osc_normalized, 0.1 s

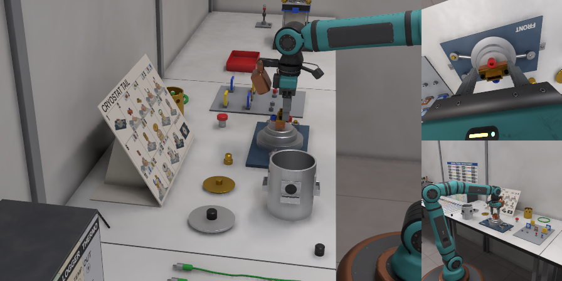R 438 -241 110, 0 0 -100, 35 94 0, 66. Camera 954 1374 827, -16 -89 -44, -99 17 1

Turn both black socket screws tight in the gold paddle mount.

[0.053, -0.014, 0.000, 0.000, 0.000, 0.000, -0.20]
